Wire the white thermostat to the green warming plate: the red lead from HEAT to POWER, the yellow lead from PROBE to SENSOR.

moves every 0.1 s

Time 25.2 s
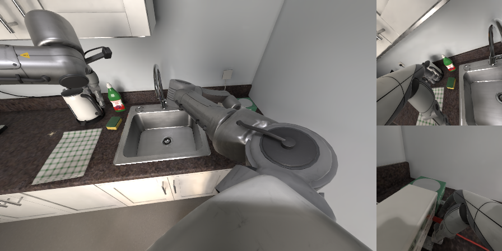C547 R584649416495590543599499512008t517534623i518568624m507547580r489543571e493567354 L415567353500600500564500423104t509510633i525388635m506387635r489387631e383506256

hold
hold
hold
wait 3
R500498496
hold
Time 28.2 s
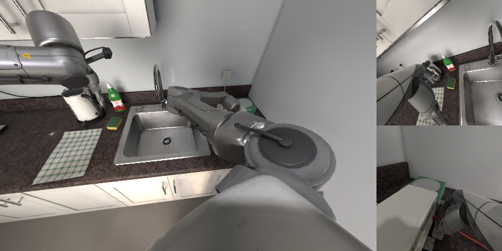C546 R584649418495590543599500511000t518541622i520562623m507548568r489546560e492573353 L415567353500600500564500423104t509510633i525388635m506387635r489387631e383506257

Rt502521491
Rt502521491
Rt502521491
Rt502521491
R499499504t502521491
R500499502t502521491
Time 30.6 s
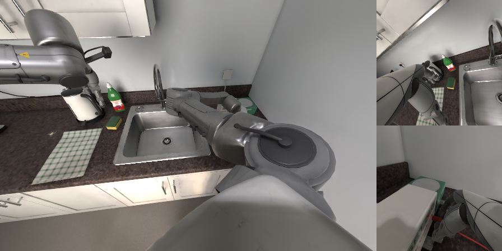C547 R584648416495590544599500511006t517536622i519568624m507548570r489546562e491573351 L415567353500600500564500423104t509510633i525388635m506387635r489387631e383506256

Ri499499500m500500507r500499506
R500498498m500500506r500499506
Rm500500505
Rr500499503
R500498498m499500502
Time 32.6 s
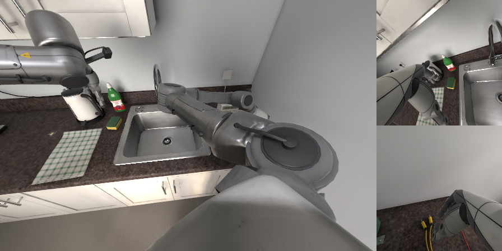C547 R600628376525590536582500443006t517535622i519567624m507547580r489544571e485567349 L415567353500600500564500423104t509510633i525388635m506387635r489387631e383506256

R516500469500518500500
R516502468500517500500
R515504469500517500500
R515507469499518500500
R514509470499518500500
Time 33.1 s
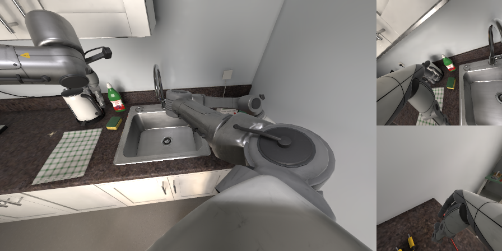C547 R609631359536590526558500419006t517535622i519567624m507547580r489544571e491575351 L415567353500600500564500423104t509510633i525388635m506387635r489387631e383506256

R514513472500517500500e517513505
R513516473500517501500
R511519473500518501500
R510520475500518500500
R510521478500516500500e518525498
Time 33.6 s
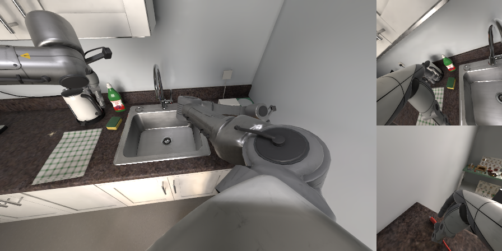C547 R616642345542590513528500404006t517535622i519567624m507547580r489544571e501584353 L415567353500600500564500423104t509510633i525388635m506387635r489387631e383506256

R508522482500514500500e517529494
R505517487500509500500e511520495
Re505508498
R500500498500501501500
hold
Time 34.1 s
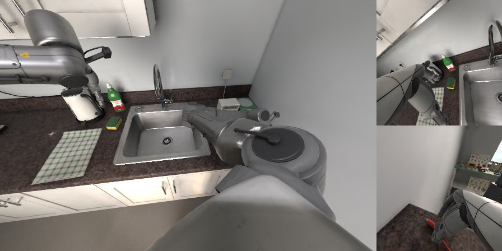C547 R618647341543590508517500402006t517535622i519567624m507547580r489544571e506591352 L415567353500600500564500423104t509510633i525388635m506387635r489387631e383506256

hold
R503501499t500498500i500502500
R509505501e508509498
R510509502e510518493
R507512501t500499500e507519491
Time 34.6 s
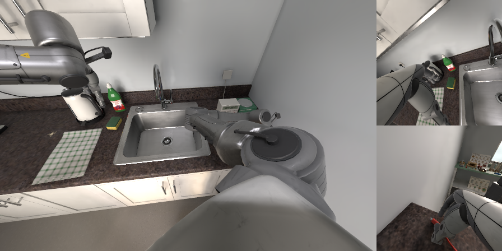C547 R621652342543590507517500401009t517533622i519569624m507547580r489544571e510598350 L415567353500600500564500423104t509510633i525388635m506387635r489387631e383506256

R503512499
R500510499
R499507499500500500500
R500504499
R500502498
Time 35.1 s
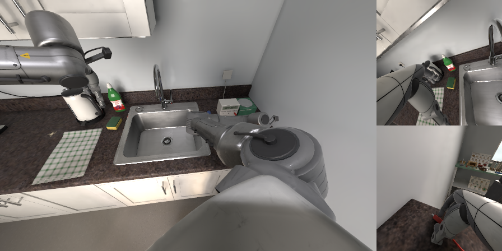C547 R621655342543590507517500401009t517533622i519568623m507547580r489544571e511600348 L415567353500600500564500423104t509510633i525388635m506387635r489387631e383506256

Ri499500500
Ri499501500
hold
Rt500499501
Rt500503501i500497501
R500502499i500496501
Rt500504501
Rt501504500i501496500
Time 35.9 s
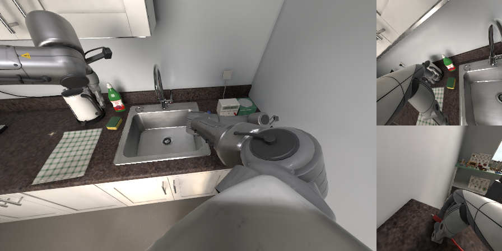C546 R621655343543590507517500401004t517536622i519565623m507547580r489544571e511600349 L415567353500600500564500423104t509510633i525388635m506387635r489387631e384506257

Rt501504500i501496500
Rt500500501i500500501
Rt501507498i501493497m500500498r500500498
Rt501515494i502486492m500500496r500500497
Rt502520492i503482489r500500497
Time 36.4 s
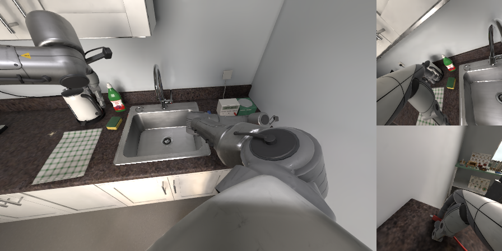C547 R621655343543590507517500401000t518539621i519562622m507547578r489544569e511600348 L415567353500600500564500423104t509510633i525388635m506387635r489387631e383506257

Rt502518493m500500497r500500497
Rt501518493i503483491m500500497r500500497
Rt501517494m500500497r500500497
Rt501517494m500500497r500500497
Rt501517494m500500497r500501497
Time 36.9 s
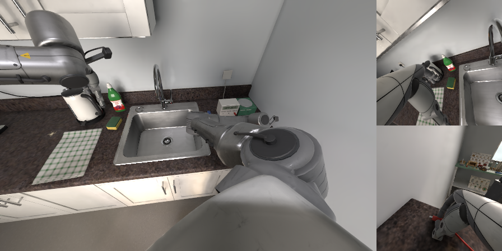C547 R621656343543590507517500401000t518540621i520561622m507547573r489544564e511600348 L415567353500600500564500423104t509510633i525388635m506387635r489387631e383506256

Rt502517493m500500497r500501497
R500495499t502517493m500500497
R499485500t502517493m500501497r500501498
R499475503500496500500t501515495i502485492
R497470506500489500500t501509497i501491495m500501498r500501498
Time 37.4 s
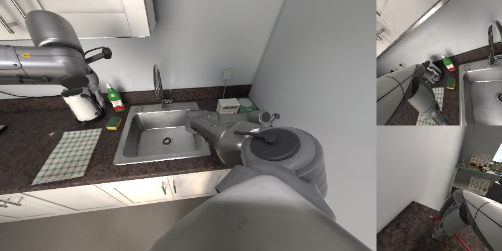C547 R621648344542590509522500402000t518540621i519561623m507548568r489545561e508596349 L415567353500600500564500423104t509510633i525388635m506387635r489387631e383506256

R496469510500484500500t500506499i501493497r500501499e481483502
R495470515500482499500t501507498i502492496e481482502
R494474520501482499500t500506498i501493497
R494477523501482500500t501509496i502491495
R494480525500481500500t501507497i501493496
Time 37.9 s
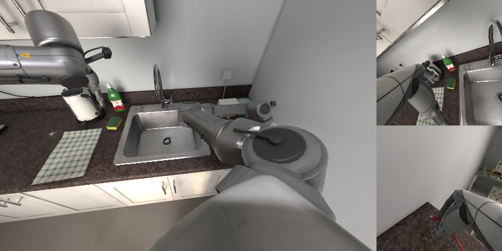C547 R618635354537590522550501413000t518540621i519562623m507549567r489546560e501588351 L415567353500600500564500423104t509510633i525388635m506387635r489387631e383506256

R495484527500481499500t501508498i502491496
R495487529500482499500t501509498i502490496
R496490530500482500500
R496494531501482500500t501508497i501491496
R497496531501482500500t501510496i501489494e498490503
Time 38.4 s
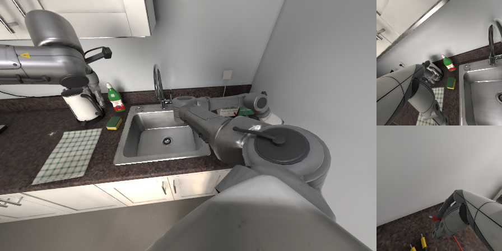C547 R615630371528590533577500436000t518540622i520562624m507549567r489546560e497583351 L415567353500600500564500423104t509510633i525388635m506387635r489387631e383506256

R498498532501481500500t502513495i502487493e501490505
R498500531501481500500t502515494i503486492e503494504
R498502531501482500500t502516493i503484491e504495504
R497504531501482500500t502518492i502482489
R497507531500482500500t502519492i501481488
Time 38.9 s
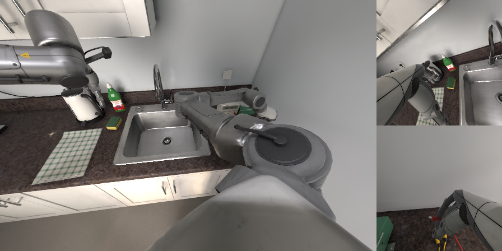C547 R614631390515590541594500466000t518541621i521561623m507549567r489546560e499579354 L415567353500600500564500423104t509510633i525388635m506387635r489387631e383506256

R497509530501482500500t502519492
R497511529501481500500t503520492
R497514528501481500500t503520492
R498518526501481501500t503519492
R498521524501482501500t503519491
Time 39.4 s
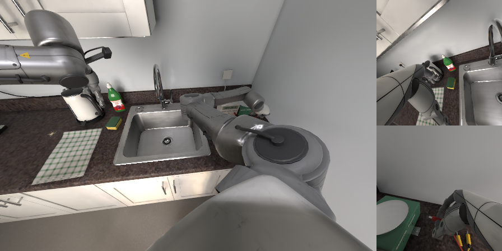C547 R611638407500590543600500501000t518541622i521561623m507549567r489546560e506583355 L415567353500600500564500423104t509510633i525388635m506387635r489387631e383506256

R498522519501485500500
R498522513501491500500
R499516507501496501500
R500506501
R500500498
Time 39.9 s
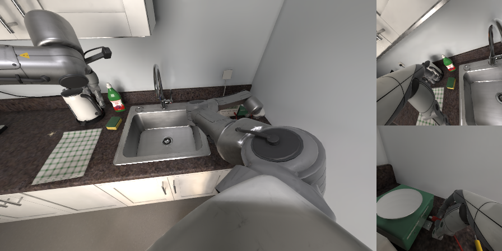C547 R610648414493590543599500516000t518541622i521561623m507549567r489546560e511590354 L415567353500600500564500423104t509510633i525388635m506387635r489387631e383506256

Rt502514494i501486492
Rt502508497i500491496r500501499
R500498499497502499500t502508497r500501500
R499497501493505499500t502509497i501492496
R497497502490507499500i502490495
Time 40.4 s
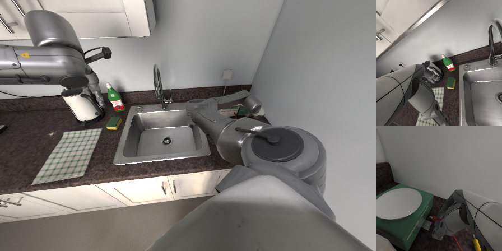C547 R610647414495592539599500512000t518540622i519561623m507549567r489547560e511588355 L415567353500600500564500423104t509510633i525388635m506387635r489387631e383506256

R496497503489508499500
R498497503492506499500t502512495i502488494
R499497504t503514494i503487493
R500498504t503516493i503485492
R500498504t503514494i502486493
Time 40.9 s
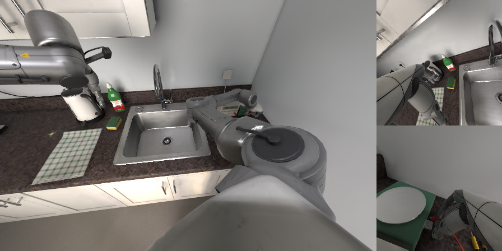C547 R609647416498596529600500504000t518540622i521561623m507549567r489547560e512587356 L415567353500600500564500423104t509510633i525388635m506387635r489387631e383506256

R499499503t502509497i499492496
Rt502509497i501492496
hold
R500498499
hold
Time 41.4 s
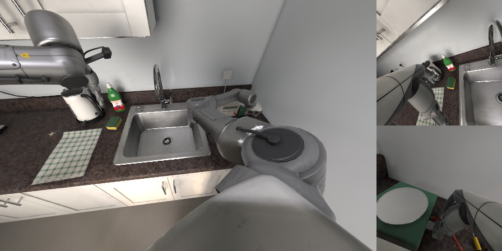C547 R609647417499596529600500504000t518540622i519561624m507549567r489547560e512587356 L415567353500600500564500423104t509510633i525388635m506387635r489387631e383506256

hold
hold
hold
R500499500
hold
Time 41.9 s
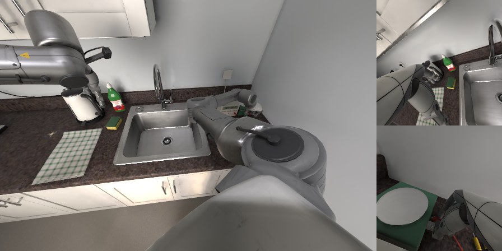C547 R609647418499596529600500504000t518540622i519561623m507549567r489547560e512587356 L415567353500600500564500423104t509510633i525388635m506387635r489387631e383506256

Rt503510496i502491496
Rt503512494i502489494
Rt503515493i503486492
R499499501t503517492i503484491
R499499503t503519491i503483490
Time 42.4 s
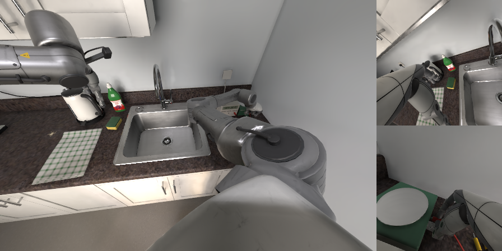C547 R609647418499596529600500504000t518541622i521561623m507549567r489547560e512588356 L415567353500600500564500423104t509510633i525388635m506387635r489387631e383506256

R499499504t503520491i502481489e502499501
R498499506i502481489e502499501
R498498507e502501500
R498499507e503502500
R498500508e503502500
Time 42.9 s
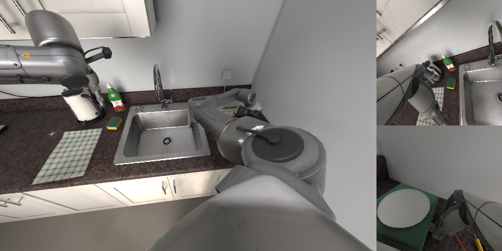C546 R609647420499596528600500504000t518540622i519560623m507549567r489547560e514587357 L415567353500600500564500423104t509510633i525388635m506387635r489387631e383506257

R498500509e503502500
Re502502500
hold
hold
R498499503
hold
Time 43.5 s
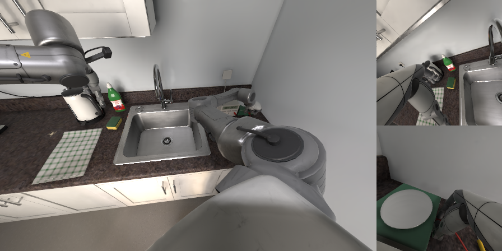C546 R609647421499596529600500504000t518540622i519561623m507549567r489547560e514587357 L415567353500600500564500423104t509510633i525388635m506387635r489387631e383506257

hold
R498499500t503515494i503487493
R499499497t501504498i501496498
R499499496503499500500t500499500i499500500
R499498495505498500500i499501500
R500498494507497500500t500499500
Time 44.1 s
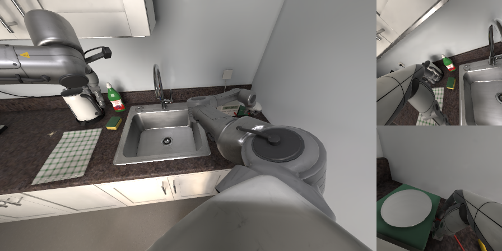C547 R609647420498595532600500505000t518539622i519562624m507549567r489547560e512587356 L415567353500600500564500423104t509510633i525388635m506387635r489387631e383506256

R501499494508496500500t500498500i500501500
R502503495508496501500t499496500i499503500
R502505496507497501500t499496500i499504500e501500500
hold
hold
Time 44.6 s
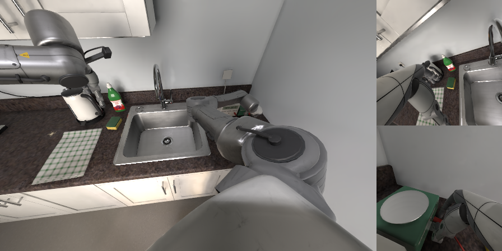C547 R610648419495590544599500511006t517535622i518566624m507549567r489547560e511586356 L415567353500600500564500423104t509510633i525388635m506387635r489387631e383506256

hold
hold
Rm500499505r500498504
Rm500498508r500499505
Rt500504500i500497500m500499512r500497511
Rt501505500i501495500r500498508
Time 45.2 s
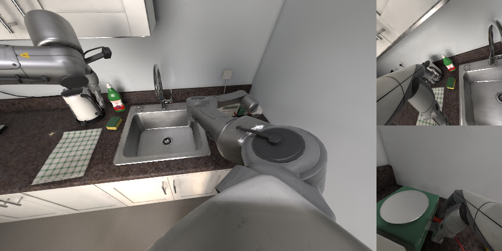C547 R610648419495590543599500511005t517536622i518566624m507547576r489545566e512586356 L415567353500600500564500423104t509510633i525388635m506387635r489387631e383506256

Rt501505500
Rt500499500i501495500
Rt500505498i500495498
Rt501513494i502488493m500500497r500500497
Rt502522491i503482489
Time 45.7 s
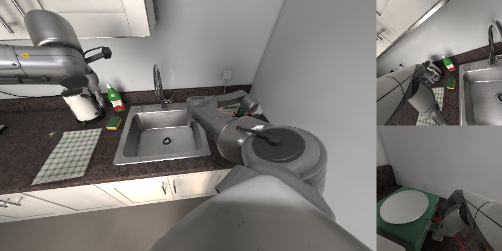C547 R610648419495590543599500511000t518539622i519561624m507547579r489544571e511586356 L415567353500600500564500423104t509510633i525388635m506387635r489387631e383506256

Rt502522491i504482489m500500496r500500497
Rt502521491i503481488m500500497r500500497
Rt502520491m500500497r500500497
Rt502520491m500500497r500500497
Rt502520491m500500497r500501497
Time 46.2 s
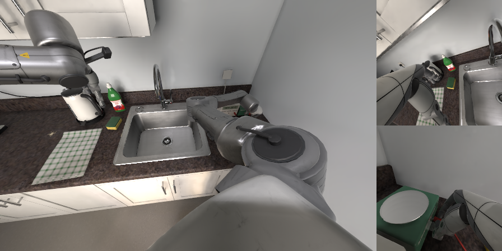C547 R610648419495590543599500511000t518541622i519561623m507547574r489544565e512586356 L415567353500600500564500423104t509510633i525388635m506387635r489387631e383506256

Rt502520491m500500497r500501497
R500499500t502520491m500500497r500501497
R499499501t502520491m500500497
R499499503t502520492i504481489m500501497r500501498
R499499505t502520492
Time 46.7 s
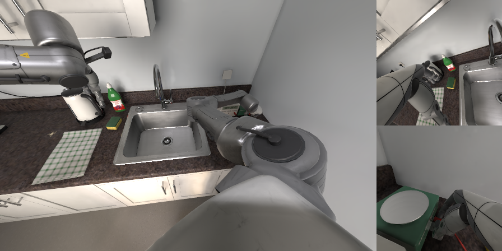C546 R610648420495590543599500511000t518540622i519561623m507548569r489545561e512586356 L415567353500600500564500423104t509510633i525388635m506387635r489387631e383506256

R499499506t502520491r500501499
R498499506t502520491
R498500506t502520491
R498500506t502520492
Rt502520492
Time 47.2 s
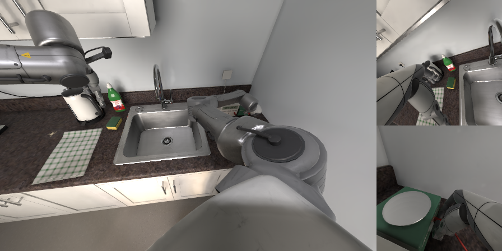C546 R609648421495590543599500511000t518540621i519561623m507548568r489546560e512586357 L415567353500600500564500423104t509510633i525388635m506387635r489387631e383506257

Rt502520492
Rt502520492
R499500502t502520492
R499500500t502520492
R499500498t502520491
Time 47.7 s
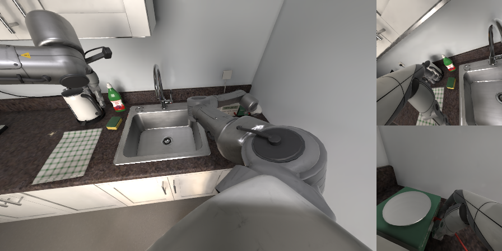C546 R610648421496590544599500511000t518540622i519561623m507548568r489546560e512586357 L415567353500600500564500423104t509510633i525388635m506387635r489387631e383506257

R499500496t502520491
R500500496t502520492
Rt502520492
Rt502520492
Rt502520491
Rt502520491
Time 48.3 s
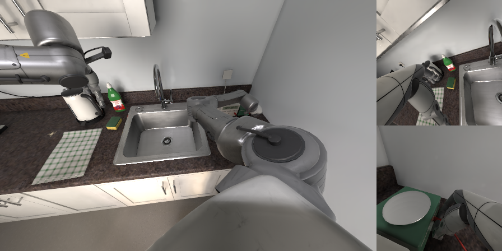C547 R610648420495590544599500511000t518541622i519561623m507548568r489546560e512586356 L415567353500600500564500423104t509510633i525388635m506387635r489387631e383506256

Rt501510496i502490495
R500499498t500500501i500499500
Rt500499500i500501500
hold
Rt500500499i500500499
R500499498t500499500i500501500
Rt499497500i499503500
Rt499496500i499504500
R500493496
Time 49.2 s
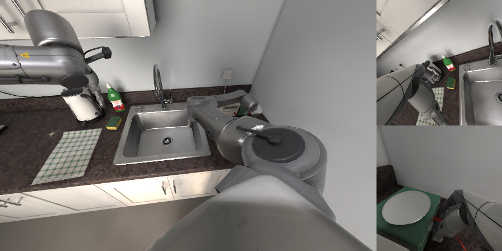C547 R609648420495590543599500511005t517536622i518566624m507548568r489546560e512586356 L415567353500600500564500423104t509510633i525388635m506387635r489387631e383506256

R500483492t500499500i500501500m500499505r500498504
R500475489500502500500m500499506r500499506
R500473486500508500500m500500506r500499506
R500476483500513500500m499500507r500499506
R499479483500516500500r500499505
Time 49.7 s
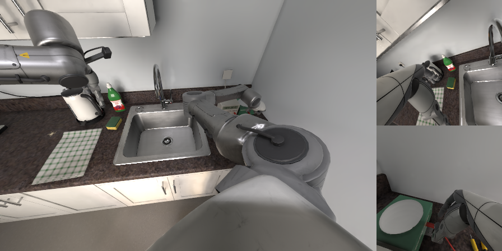C547 R610637414500590544600500500006t517535622i518567624m507547576r489544567e507580357 L415567353500600500564500423104t509510633i525388635m506387635r489387631e383506256

R499483483500518500500m500499504
R499485481500519500500m500500502
R498487480500519499500
R498489479500519499500
R497492478500519500500
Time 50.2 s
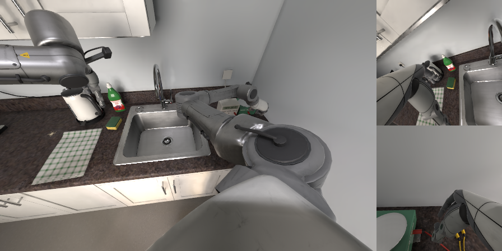C547 R609630404515590542594500466006t517535622i518567624m507547580r489544571e500580354 L415567353500600500564500423104t509510633i525388635m506387635r489387631e383506256

R496495478500519500500e493507494
R496499478499519500500
R496504479499519500500r500500501
R496509481500519500500
R497514483500519500500
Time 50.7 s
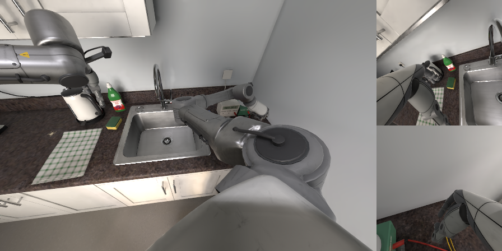C547 R608631393528590534577500436006t517535622i518567624m507547580r489544571e497584351 L415567353500600500564500423104t509510633i525388635m506387635r489387631e383506256

R498517485500519500500
R499518487500518500500
R498518488500518500500e511508501
R498519489499519500500
R499519491500518501500
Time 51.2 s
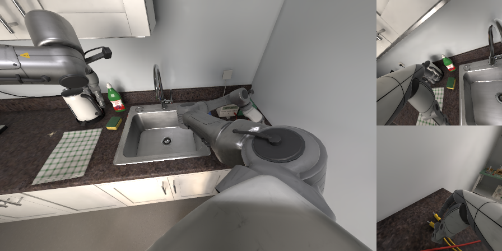C547 R607641387539590522549499413006t517535622i518567624m507547580r489544572e502591350 L415567353500600500564500423104t509510633i525388635m506387635r489387631e383506256

R500520492500516501500
R499515494500511501500
R500506496500505500500
R500500498
hold
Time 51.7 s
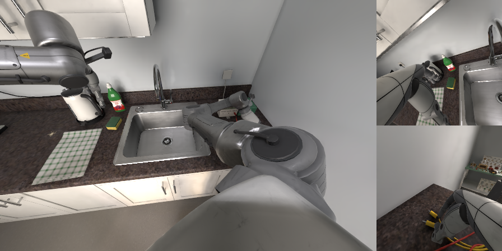C547 R607648384542590514534499406006t517535622i518567624m507547580r489544572e507594351 L415567353500600500564500423104t509510633i525388635m506387635r489387631e383506256

hold
R505501502500494501500t500503500i500497500
R510503504500488501500t501505500i501495500
R511506503501487501500
R508508502501487500500t500502499i500498499e498505496
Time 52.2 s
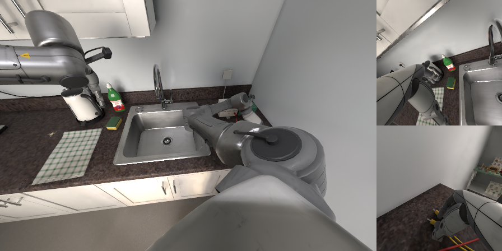C547 R610650386538590520546500411000t518539622i519563624m507547580r489544572e508595350 L415567353500600500564500423104t509510633i525388635m506387635r489387631e383506256

R504508500500492500500t501507498i501493497m500500498r500500498
R500506499500497500500t500501500i500499500m500500501r500499500
R500505499t500504499i500496499m500500499r500500499
R500503499t499498501i499501501m500500501r500500501
Ri499502502
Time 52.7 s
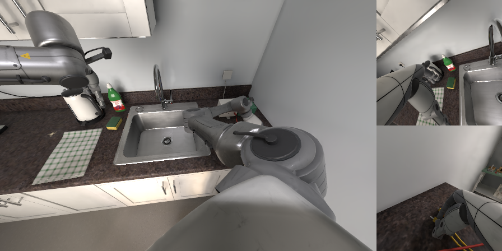C546 R611653387537590523553500415000t518542621i519559622m507547579r489544571e508597349 L415568353500600500564500423104t509510633i525388635m506387635r489387631e383506256

R499503499500499500500t500501500i500500501m500501500r500500499
R498503502500495500500t500503499i500498500m500500497r500500497
R496503505500490500500
R495502506500488500500t500503499m500500497r500500497
R495501505500488501500t500503499m500500497r500500497
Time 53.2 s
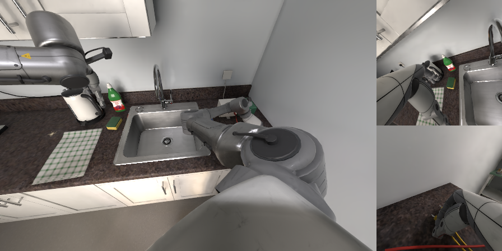C547 R610653389534590527563500422000t518543621i520556621m507547576r489544568e505598347 L415568353500600500564500423104t509510633i525388635m506387635r489387631e383506257

R496501503501492500500t500498501i499505504m500500502r500500503
R498501501501497500500i499506504
Ri498507504r500500504
Rt500499501i498507504m500500502
R500499499i498507504m500500502
